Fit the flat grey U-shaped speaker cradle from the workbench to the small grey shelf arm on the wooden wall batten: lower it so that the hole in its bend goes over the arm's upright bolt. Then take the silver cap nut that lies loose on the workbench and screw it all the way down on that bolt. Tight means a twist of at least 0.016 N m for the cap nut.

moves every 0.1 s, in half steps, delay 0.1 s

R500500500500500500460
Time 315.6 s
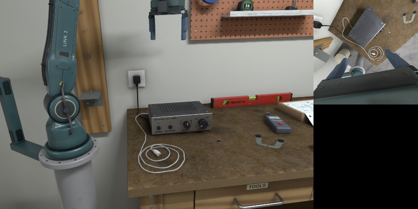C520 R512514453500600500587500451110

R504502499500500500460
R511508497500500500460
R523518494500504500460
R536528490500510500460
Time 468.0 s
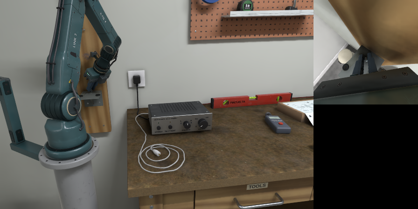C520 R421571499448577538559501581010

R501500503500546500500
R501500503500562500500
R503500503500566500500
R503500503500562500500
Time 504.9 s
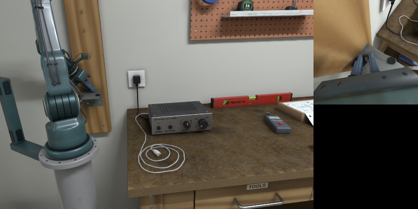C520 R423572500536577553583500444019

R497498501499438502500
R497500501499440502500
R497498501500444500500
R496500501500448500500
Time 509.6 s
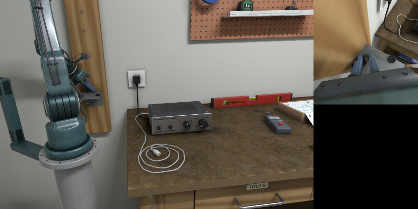C520 R424572500540576551579500439019

R499500502500442500500
R497500501500436500500
R496500501500440500500
R496498501500444500500
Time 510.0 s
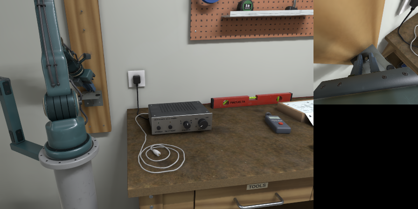C520 R423572500517577562597500474019

R496498501500448500500
R496500501500452500500
R498500499500452500500
R496500499500450500500
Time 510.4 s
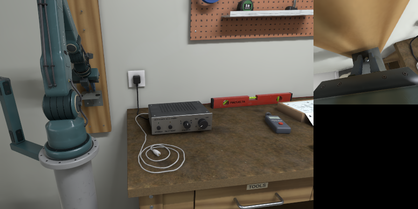C520 R422572500494577564600500509019

R496500499500448500500
R496500501500444500500
R496500499502440501500
R497500497500434500500
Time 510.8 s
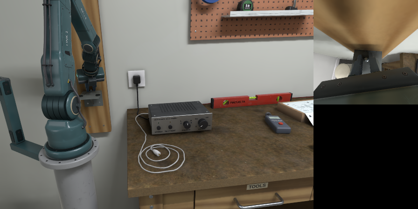C520 R422572500471577557589500545019

R497500497500432500500
R497500497500442500500
R497500497500458500500
R498500499500478500500
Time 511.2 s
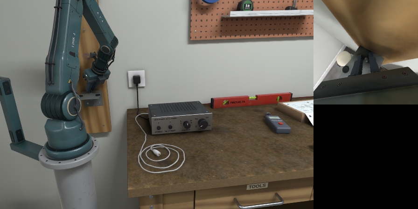C520 R421572499450577540563500578019

R500500500500492500500
hold
hold
R500500500500502500489
R500500500500504500500
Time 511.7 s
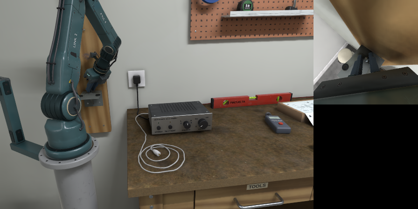C520 R421572499448577537557500582019

R499500502500514500500
R499500502500526500500
R501500503500546500500
R503500503500562500500
